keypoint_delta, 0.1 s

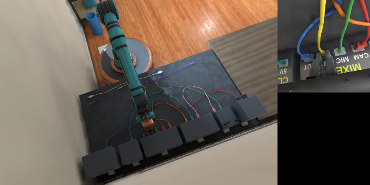R -43 1081 180, 22 66 -72, 96 0 30, 9. Camera 1133, -10 92 38, 99 11 0

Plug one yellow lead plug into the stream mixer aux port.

R502502494508497500491497494
